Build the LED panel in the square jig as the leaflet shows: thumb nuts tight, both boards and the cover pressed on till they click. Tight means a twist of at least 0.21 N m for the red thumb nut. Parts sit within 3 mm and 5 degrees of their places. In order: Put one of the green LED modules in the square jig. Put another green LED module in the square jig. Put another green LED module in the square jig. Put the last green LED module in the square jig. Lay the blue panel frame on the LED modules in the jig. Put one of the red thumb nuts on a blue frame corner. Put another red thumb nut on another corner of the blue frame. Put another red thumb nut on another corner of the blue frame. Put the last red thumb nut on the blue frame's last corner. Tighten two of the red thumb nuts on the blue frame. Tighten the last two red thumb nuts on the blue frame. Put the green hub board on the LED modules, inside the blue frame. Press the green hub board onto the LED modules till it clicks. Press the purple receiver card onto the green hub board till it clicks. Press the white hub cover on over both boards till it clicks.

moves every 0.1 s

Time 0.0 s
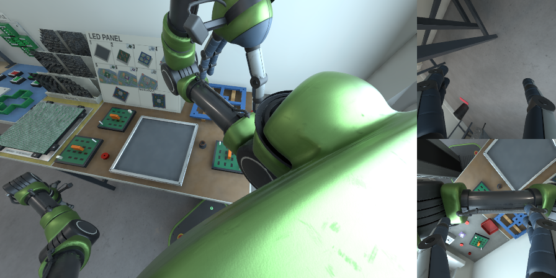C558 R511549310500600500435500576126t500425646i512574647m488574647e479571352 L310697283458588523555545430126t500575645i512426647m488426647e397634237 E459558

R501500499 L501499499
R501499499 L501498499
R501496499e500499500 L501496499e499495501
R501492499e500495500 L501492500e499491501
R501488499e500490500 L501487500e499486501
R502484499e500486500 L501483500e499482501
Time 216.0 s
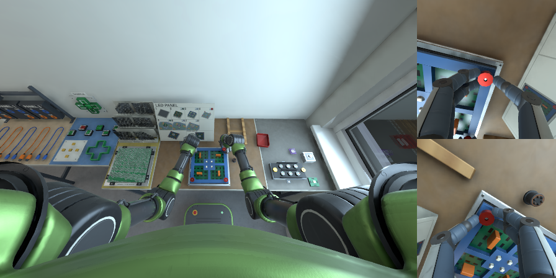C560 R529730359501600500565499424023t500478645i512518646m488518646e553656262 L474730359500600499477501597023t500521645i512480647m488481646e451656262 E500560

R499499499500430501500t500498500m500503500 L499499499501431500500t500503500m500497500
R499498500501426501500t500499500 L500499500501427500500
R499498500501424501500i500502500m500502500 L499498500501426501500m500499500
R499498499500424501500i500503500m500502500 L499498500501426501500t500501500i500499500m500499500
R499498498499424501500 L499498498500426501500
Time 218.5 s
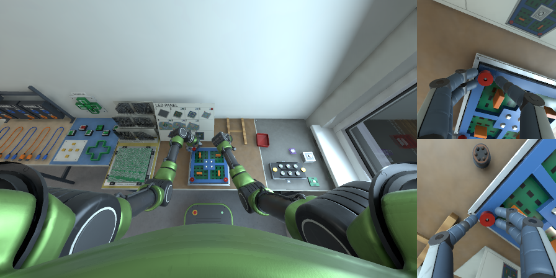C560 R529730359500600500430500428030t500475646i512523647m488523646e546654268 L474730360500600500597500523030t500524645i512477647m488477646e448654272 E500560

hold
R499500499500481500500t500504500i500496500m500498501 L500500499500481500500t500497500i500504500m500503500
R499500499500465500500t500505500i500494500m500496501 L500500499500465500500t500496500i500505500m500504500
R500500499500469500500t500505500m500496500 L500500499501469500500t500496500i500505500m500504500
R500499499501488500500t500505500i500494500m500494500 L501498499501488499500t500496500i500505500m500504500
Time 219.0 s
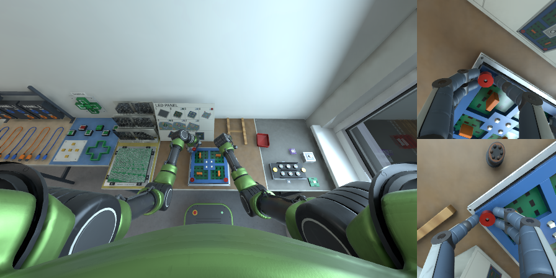C560 R529731359501600500452500412023t500480646i512519647m488520647e548655264 L474731359500600500588501548024t500521645i512481647m488480646e448655267 E500560

R500499499501520501500t500505500m500494500 L500499499501519500500t500496500i500505500m500504500
R500500499500547500500t500504499i500497499m500497499 L499500500500545500500t500496500i500501500m500505500
R500500500500565500500t500508497i500495498m500495498 L500500500500562500500t500498500i500503499m500501500
R500500500500572499500t500512495i500492497m500493497 L500500499500570500500t500492497i500507497m500505498
R501499499500574499500t500513495i500491497m500492497 L500499498499572500500t500487494i500511496m500509496
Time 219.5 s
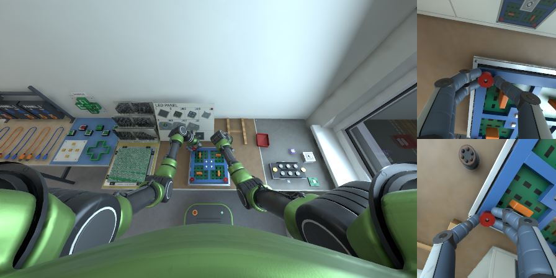C560 R529731359499600500417499444019t500481646i512517647m488517647e544653273 L474731360499600501600501505020t500520646i512483647m488482647e448652277 E500560

R500498498500575499500t500513495i500490496m500491497 L500499497499573500500t500485494i500511496m500511496
R500498498500576499500t500513494i500489495m500490496 L499499498499573500500t500485494
R500498498499576499500 L499498498498574500500
R500498499499576499500i500490496 L499498498498573500500
R500498499499575499500 L498498498498573500500
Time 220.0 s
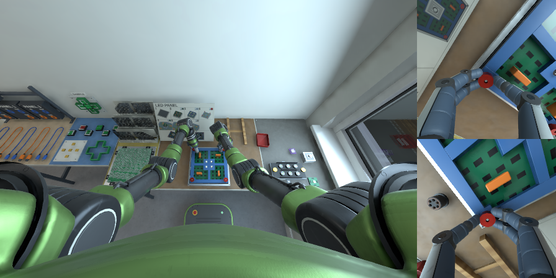C560 R529731359499600501415499553017t500482644i512516646m488517646e539644291 L474731359500600501548501412018t500519645i512485646m488483646e453643294 E500560

R500497499499575500500 L498498498499573501500
R500497499499575500500 L498498499499573501500
R500497499499576500500 L497498499499573501500
R499497499499572501500 L497498499499570501500
R499497498499553501500 L497498499499551502500
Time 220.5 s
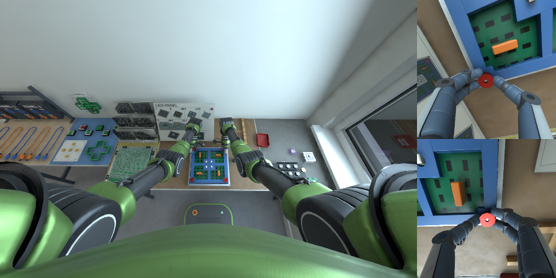C560 R528731358501600501504499600017t500482644i512516646m488516646e544640297 L474731358501600500451501413018t500519645i512485646m488483646e460639297 E500560

R500497498499530501500 L498498499500529502500
hold
L498498500
hold
hold
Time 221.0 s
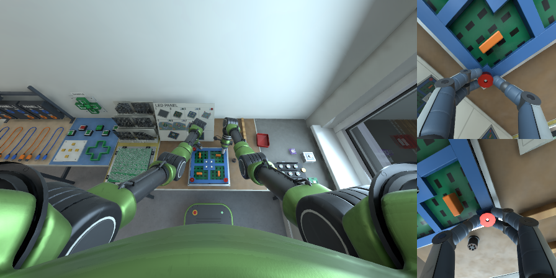C560 R528731358500600500529500596017t500482644i512516646m488517646e546641296 L474731358500600500430500428018t500519645i512484646m488483646e461641295 E500560

R500498499500501500500t500522490i500482493m500483493 L498498500500501500500t500476489i500518493m500518493
R500499499500504500500t500533481i500473487m500474488 L498499500500504500500t500466480i500527487m500527487
R500499500500514500500t500534479i500472486m500473486 L498499500501515500500t500465478i500528486m500529485
R500498500500526500500t500534479i500472486 L498499501501527501500
R500498500501536500500t500533480m500473487 L498499501501537501500t500466479
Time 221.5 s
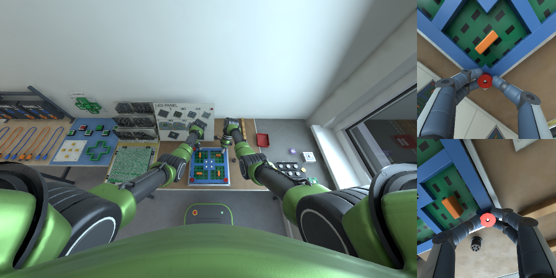C560 R528731358501600500541500591015t500483644i512516646m488516645e547642295 L474731358501600500421500438016t500517644i512485646m488483646e462642293 E500560

R500498500501541501500 L499498502501543501500t500467480m500530485
R500498500500543501500 L499498502501545501500
R499498500500543501500 L499498502501544501500
R499498500500544501500 L499498502500532501500
R499498500500542501500
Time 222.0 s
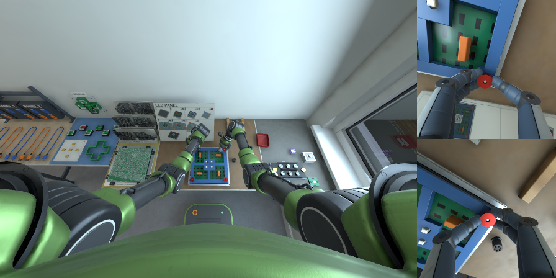C560 R528731359501600500584499554015t500484644i512516646m488516646e551648286 L473731359501600500400501490016t500517644i512485646m488483646e461647284 E500560

R499498500500530501500 L500498502501508501500
R500498500500517501500
hold
hold
hold
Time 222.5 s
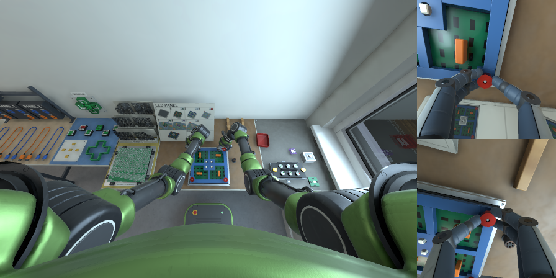C560 R528731359500600500595500530015t500483644i512515646m488516646e552650282 L473731359500600500400500496016t500517644i512485646m488483646e461648283 E500560

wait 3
R500497500
R500497500500501500500
hold
hold
R500497501500515500500m500472486 L500498502501509500500
R500497501500527500500 L500498502501517500500
R500497500500527500500 L500498502501516500500
L500498502501511501500
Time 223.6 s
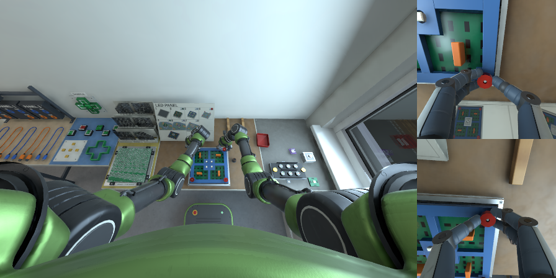C560 R528731359501600500599499514015t500483644i512515646m488516646e552651278 L473731359501600500400501506016t500517644i512485646m488483646e460649280 E500560

hold
Li500524488m500531484
hold
hold
R500496500501501501500t500518492i500485494m500485494 L500496504501500500500t500482492i500513495m500517493
R499495501t500499500i500499500m500499500 L501495506t500499500i500501500m500501500
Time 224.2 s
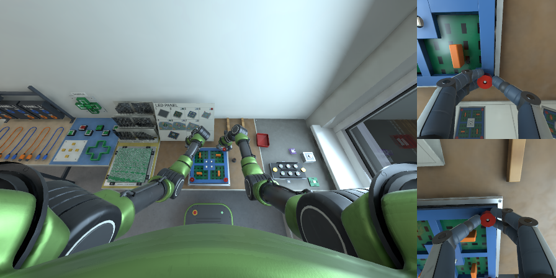C560 R528731359500600500600500505016t500483644i512515646m488517646e553652277 L473731359500600500401500512015t500517644i512487645m488482646e460649280 E500560

R499494501501499501500t500499500i500501500m500501500 L501494506501498500500t500501500i500499500m500499500
R499493500t500498500i500502500m500502500 L501493506t500502500i500498500m500498500
R500491499500504500500t500497499i500503499m500502499 L501490506501509500500t500503499i500497499m500497500
R500490499500511500500t500492500i500510500m500507499 L500487505501522500500t500508500i500491499m500492500
R500488498500517500500t500490501i500512500m500511500 L499487501501532500500t500511500i500487499m500490500
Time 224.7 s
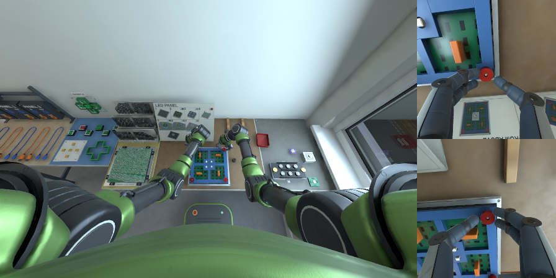C560 R528728359500600501600500499029t500476644i512522646m488523646e553652275 L473728360500600500403500524029t500524644i512479646m488477647e459650279 E500560

R500487498500520500500m500509500 L499486498501537500500t500508501i500488500
R499486498500521500500t500495501 L500486498501538500500t500505501i500493501
R499485498500520500500 L500485498501537501500i500498501
R500483499500514500500t500498500 L500483499500527501500
R500481499 L499481500
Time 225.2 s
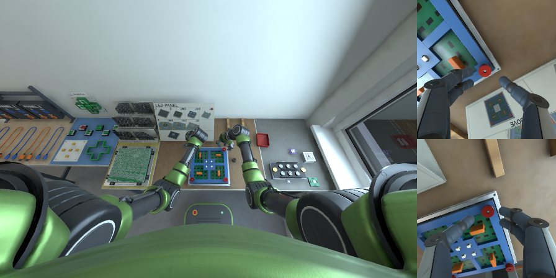C560 R528722360500600501596501474043t500470645i512530646m488530646e553654270 L474722361500600500425500566044t500531645i512470647m488470646e455654270 E500560

R500480500t500499500 L499480500
R500481500 L499481499
R500486499 L500486498
hold
hold
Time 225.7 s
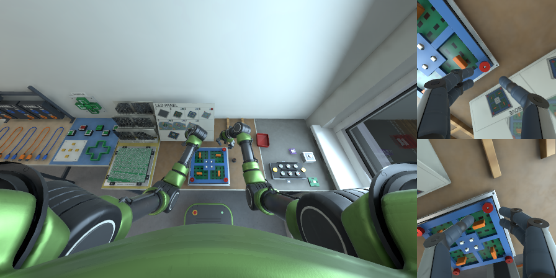C560 R528716360500600501596500472044t500469645i512530646m488530646e553655268 L473717360500600500427500568044t500531645i512470647m488470646e455654268 E500560

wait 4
R499500498
L499499500
hold
R500500499
hold
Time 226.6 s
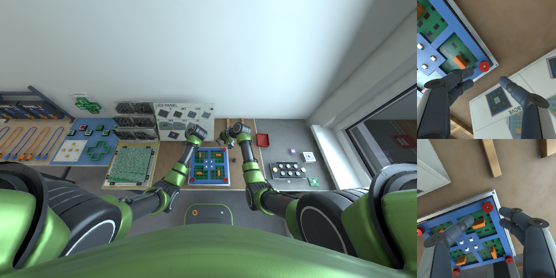C560 R528717359500600501596500473044t500469645i512530646m488530646e553655268 L473716361500600500427500568044t500531645i512470647m488470646e455654268 E500560

L500499499
hold
B501499500
B506492500
B514480499
B522468499
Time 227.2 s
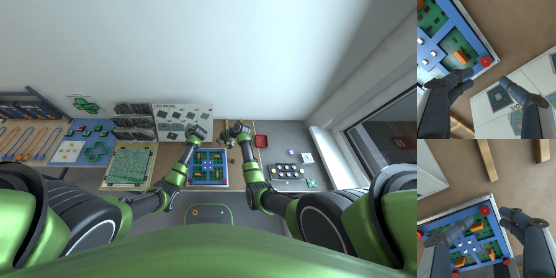C560 R530716360500600501596500473044t500469645i512530646m488530646e556655270 L475716362500600501427500568044t500531645i512470647m488470646e458654270 E500560

B527461499
B527461499
L503500501500500500500 B521469499
L497499497 B512482499
hold
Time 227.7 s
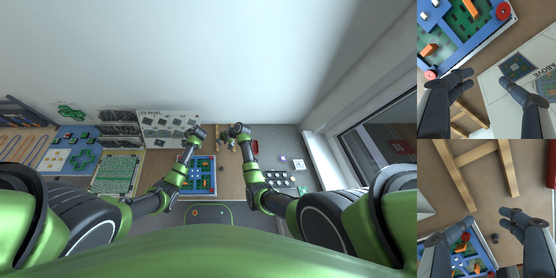C561 R525717357499600500596501472044t500469645i512530646m488530646e548655264 L471717359499600500426499568044t500531645i512470647m488470646e450654264 E500560

hold
hold
hold
hold
hold
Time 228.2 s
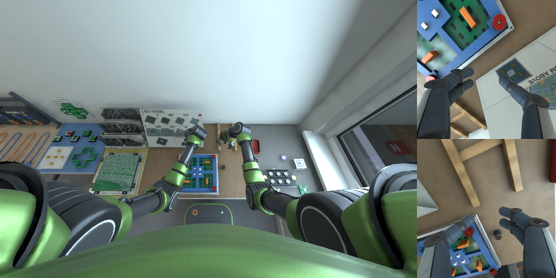C560 R529717360500600501596500473044t500469645i512530646m488530646e554655269 L474717361500600500427500568044t500531645i512470647m488470646e456654269 E500560

hold
hold
hold
hold
hold
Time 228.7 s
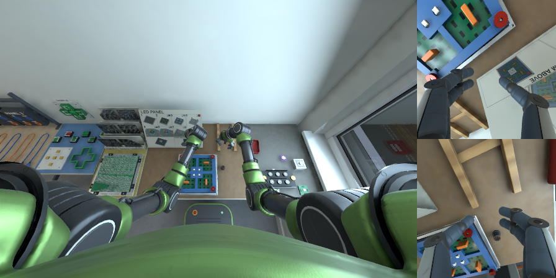C560 R528716359500600501596500473044t500469645i512530646m488530646e553655268 L473716361500600501427500568044t500531645i512470647m488470646e455654268 E500560

hold
hold
R507500496500502500500t500491500i500509500m500509500 L495499495500498500500
R515499490500504500500t500482500i500518500m500517500 L487498487500496500500
R530499481500509500500t500477500i500523500m500523500 L473497475500493500500
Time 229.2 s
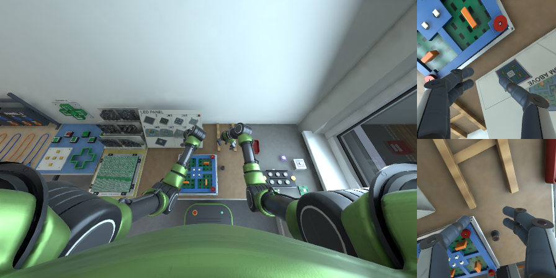C560 R531717357500600500595500470065t500458645i512540647m488540646e553655266 L471716358500600500425500566044t500531645i512470647m488470646e454655266 E500560

R544500474500513500500t500483500 L461496464500490500500
R559500466500518500500i500510500m500510500 L449495454500486500500
R569501461500520500500 L442495447500483500500
R575501458500522500500 L438495444500482500500
R577501458500523499500 L436495442500482501500
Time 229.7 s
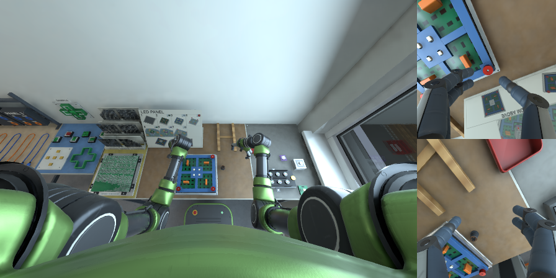C560 R556717344499600501584502447091t500445645i512554647m488554647e556658251 L450715340501600501413500549044t500531645i512470647m488470646e446658249 E500560

R577501458499523499500 L435495442499482501500
R577501457499523499500 L435494442499482501500
R578501457499523499500 L437495444499482501500
R578501457500523499500 L440495447500483501500
R579501457499523499500 L448496453500485501500
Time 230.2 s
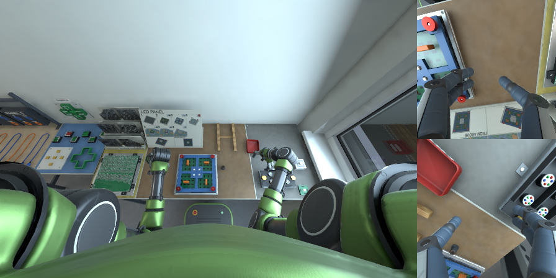C560 R588718328499600501563501422091t500445645i512554647m488554647e554658241 L424713318500600500403500526044t500531645i512470647m488470646e445657228 E500560

R579501457499523499500 L457496460500487501500
R579502457499523499500 L468497471500491501500
R579502457499523499500 L477498480499494501500
R579501457499523499500 L487499488
R579501457499523499500
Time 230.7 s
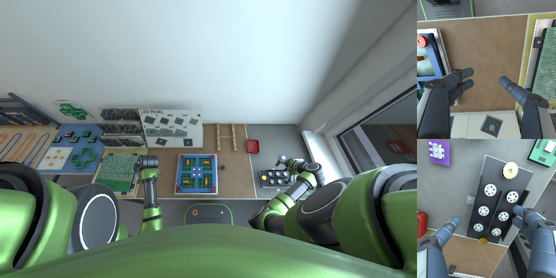C560 R620718310499600501534501406091t500445645i512554647m488554647e555658244 L413712308500600500401500515044t500531645i512470647m488470646e450655221 E500560

R579501457499523499500 L498500497500499500500
R578502457499523499500
R575505459499522499500
R568510463499520499500
R552522472499515499500
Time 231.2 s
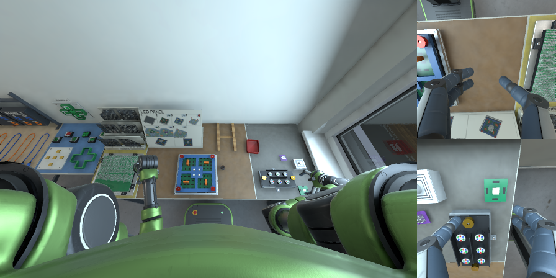C560 R650721294499600500504500400091t500445645i512554647m488554647e568657249 L412712307500600500401500514044t500531645i512470647m488470646e450655221 E500560

R534532481499510499500
R517533490
R507526495
R502515498
R499507499
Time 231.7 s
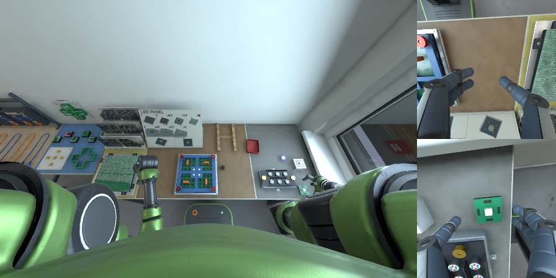C560 R656731291499600500498499400091t500445645i512554647m488554647e576655250 L412712307500600500401500514044t500531645i512470647m488470646e450655221 E500560

hold
hold
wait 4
L498500499
hold
hold
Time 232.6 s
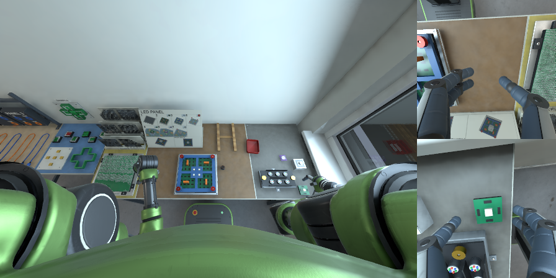C560 R656732291500600499498499400091t500445645i512554647m488554647e576655250 L412712307500600500401500514044t500531645i512470647m488470646e450655221 E500560

hold
R500508497501500499500t500505500i500496500m500496500
R500517495501499499500t500512500i500488500m500488500
R500521495t500512500m500488500
R500519496t500512500i500488500m500488500
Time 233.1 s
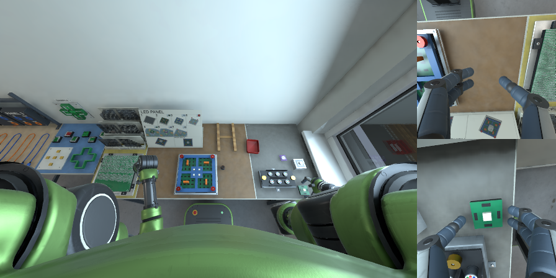C560 R656736290500600500499500400074t500454645i512545647m488545647e577655250 L412712307500600500401500514044t500531645i512470647m488470646e450655221 E500560

R500512498t500512500i500488500m500488500
R500506499t500512500i500488500m500488500
Rt500502500i500498500m500498500
Rt500504499i500495499m500496499
Rt500508498i500493499m500494499
hold
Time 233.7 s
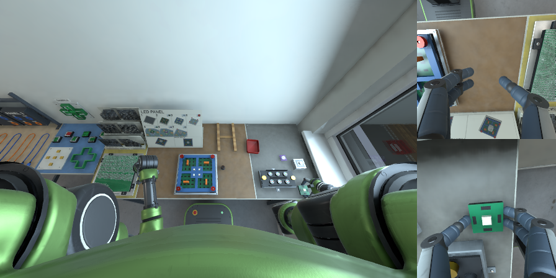C560 R657739290501600500499500400054t500465645i512536646m488536646e578655251 L412712308500600500401500514044t500531645i512470647m488470646e451655221 E500560

Rt500509498i500492499m500492499
Rt500508499
Rm500491499
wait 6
R499492500
R499482500
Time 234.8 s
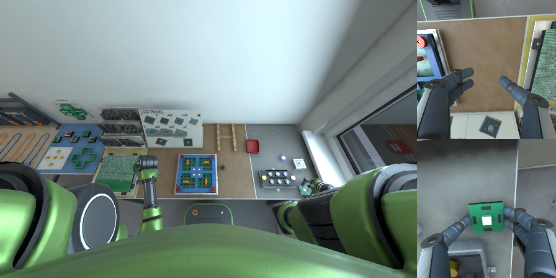C560 R657739290500600500499500400054t500465645i512536646m488536646e578655251 L412712308500600500401500514044t500531645i512470647m488470646e451655221 E500560

R498466501
R494454504500499499500
R483449514500495499500
R469453526500491500500
R455467539500486500500
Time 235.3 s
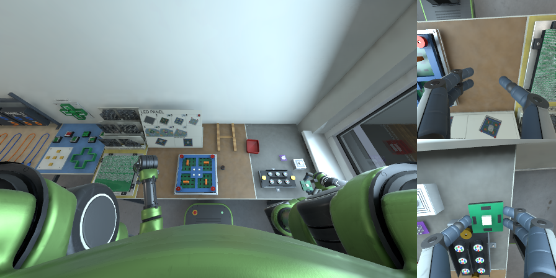C560 R651721295501600500505500400054t500465645i512536646m488535646e571657250 L412712308500600500401500514044t500531645i512470647m488470646e450655221 E500560

R444482548500483501500
R438493554500481501500
R436498555500481501500
R433499553500480500500
R430500549501480500500
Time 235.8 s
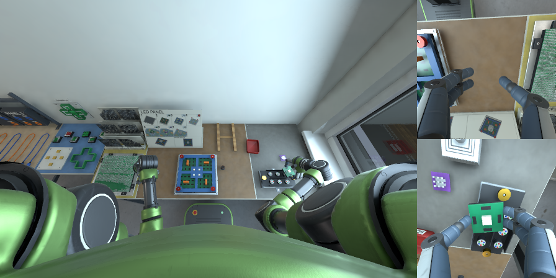C560 R626718317501600499531499405054t500465645i512536646m488535646e562658249 L412712307500600500401500514044t500531645i512470647m488470646e450655221 E500560

R426500544501479500500
R424500539501479501500
R421500533500479501500
R420499529500480501500
R418500525501480501500
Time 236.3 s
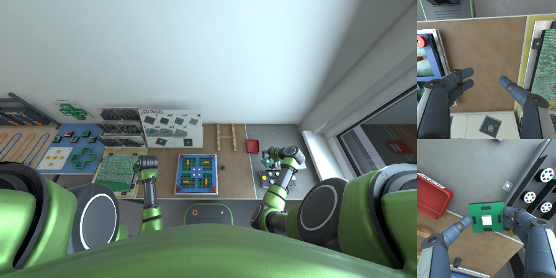C560 R594718332502600499557498418054t500465645i512536646m488535646e557658246 L412712307500600500401500514044t500531645i512470647m488470646e451655221 E500560

R417500521501480501500
R415500517501480501500
R415500513500480501500
R414500509500480501500
R414500505500480501500
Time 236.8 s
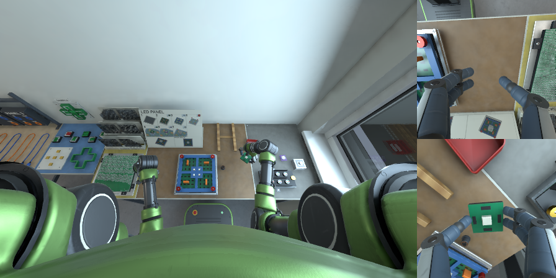C560 R564718339502600500576498435053t500465645i512536646m488535646e555658244 L412712307500600500401500514044t500531645i512470647m488470646e451655221 E500560

R414500501501480501500
R414500497501480501500
R415500491500479501500
R415500486500479501500
R416500480500479502500
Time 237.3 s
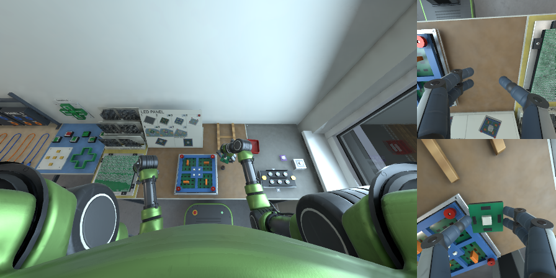C560 R529719337502600500591498460053t500465645i512536646m488535646e555658245 L412712307500600500401500514044t500531645i512470647m488470646e451655221 E500560

R418500474500480502500
R420501469500480501500
R422501466500481501500
R425501465500481501500
R431502468500483501500
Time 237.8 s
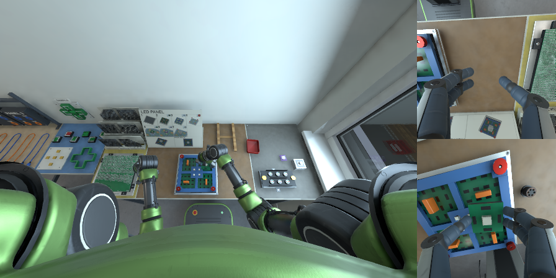C560 R493719324502600501599498489053t500465645i512536646m488535646e554658247 L412712307500600500401500514044t500531645i512470647m488470646e451655221 E500560

R446511474499486501500
R462521481499490501500
R478525489
R490522494
R497514498
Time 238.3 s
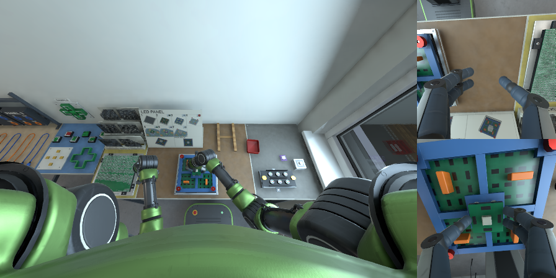C560 R481726318501600500600499500053t500465645i512536646m488535646e550658251 L412712307500600500401500514044t500531645i512470647m488470646e451655221 E500560

hold
hold
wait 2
R500501498501500501500
R500503498503500502500
R500504497503499502500
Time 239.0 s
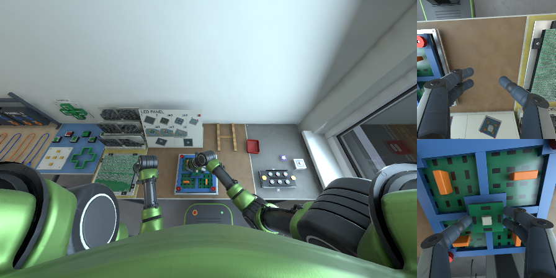C560 R480728318500600500600500500053t500465645i512536646m488535646e551658251 L412712307500600500401500514044t500531645i512470647m488470646e451655221 E500560

R500504498
R500504498501500501500
R500505499
R500506499
R500506500
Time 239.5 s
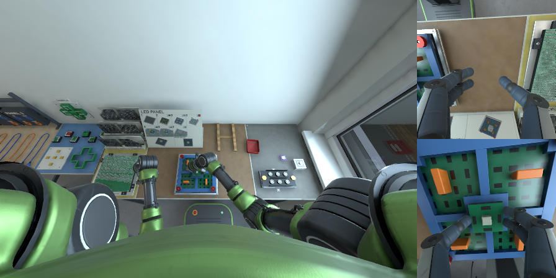C560 R480730318499600503600501501053t500465645i512536646m488535646e551658250 L412712307500600500401500514044t500531645i512470647m488470646e451655221 E500560

R500505499
hold
hold
R500499499
hold
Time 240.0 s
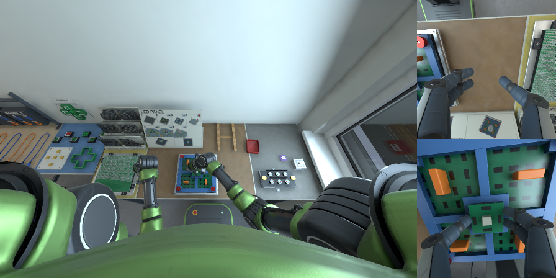C560 R480731318499600503600501501053t500465645i512536646m488535646e550658251 L412712307500600500401500514044t500531645i512470647m488470646e451655221 E500560

hold
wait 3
Rt500505500i500496500m500495500
R500499499t500501500i500499500m500499500
R500498499t500499500i500501500m500501500
R500497499t500497500i500502500m500502500
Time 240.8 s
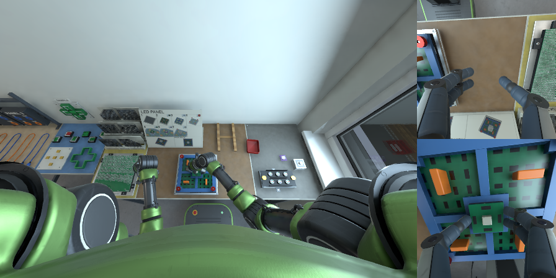C560 R480731318499600503600501501055t500464645i512537647m488536646e551658250 L412712307500600500401500514044t500531645i512470647m488470646e451655221 E500560

R500493499499500500500i500502500m500502500
R500489498498500499500
R500490499
Rt500499500
hold
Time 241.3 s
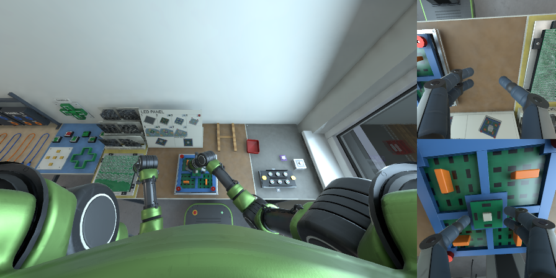C560 R480728318500600501600500501059t500462645i512539646m488538646e551658251 L412712307500600500401500514044t500531645i512470647m488470646e451655221 E500560

Rt500499500
Rt500499500
hold
R501499499499500500500t500508500i500492500m500492500
Rt500512500i500488500m500488500
Rt500512500i500488500m500488500
R501500499t500504500i500497500m500497500
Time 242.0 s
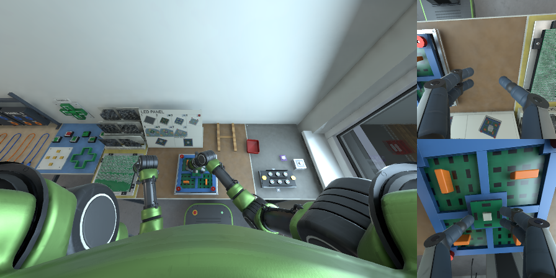C560 R480728318500600500600500500041t500471645i512529647m488529646e550658251 L412712307500600500401500514044t500531645i512470647m488470646e451655221 E500560

Rt500504499i500497499m500497499
Rt500503500i500497500m500497500
R500500499t500502500i500498500m500498500
R500501499t500504500i500496500m500497500
R500502499t500502500m500498500
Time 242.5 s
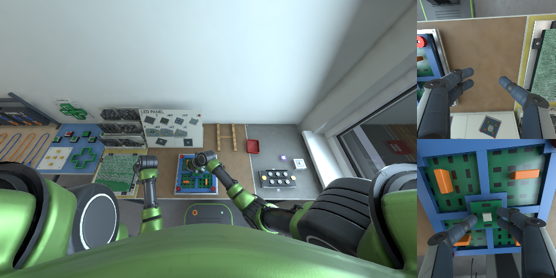C560 R480728318500600500600500500033t500475645i512525646m488525646e550658251 L412712307500600500401500514044t500531645i512470647m488470646e451655221 E500560

R501504499i500498500
R501506499t500505499i500496499m500496499
R501509499t500501500i500499500m500500501
R501512499t500503499i500497500m500498500
R501515499t500506498i500495499m500496499
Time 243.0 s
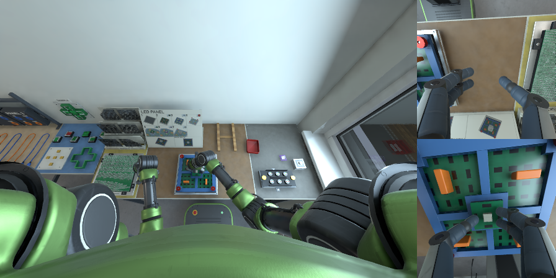C560 R479729319500600500600500500029t500478644i512524646m488524646e550658252 L412712308500600500401500514044t500531645i512470647m488470646e451655222 E500560

R502516499t500507498i500493499m500495499
R501515499
Ri500494500
hold
hold
R501505499t500501501i500496501m500497501
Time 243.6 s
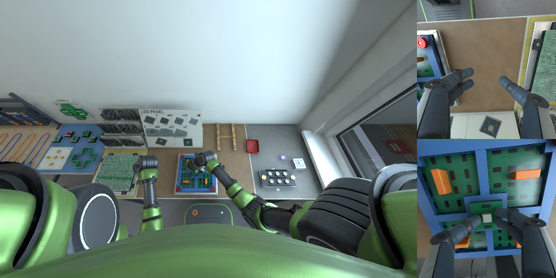C560 R479729319501600500600499500024t500482643i512524645m488523645e549658253 L412712308500600500401500514044t500531645i512470647m488470646e450655222 E500560

R501495499t500493502i500502502m500503502
R501488499t500485503i500509502m500510502
R502481500499500501500t500482502i500512501m500513501
R513473501500503501500
R528470503500507500500m500505500
